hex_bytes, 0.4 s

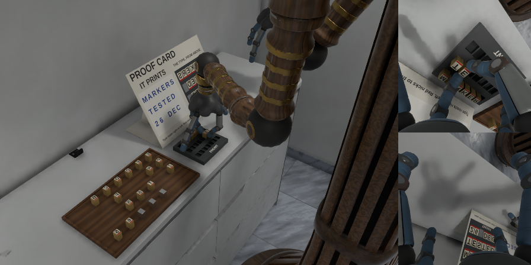R 297 705 1438, 0 100 0, -74 0 -67, 195, tips 0 -110 179, 109 0 179, 0 109 179, -109 0 179. L 31 888 1127, 0 100 0, 81 0 -59, 17, tips 0 18 179, 137 0 164, 0 -18 179, -137 0 164. Camera 1826, 0 62 78, 100 -1 0

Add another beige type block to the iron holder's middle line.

800800800800800800000800800800800800800800800800800800800800800800800800800E3880083D8058008008008007B4817800800800
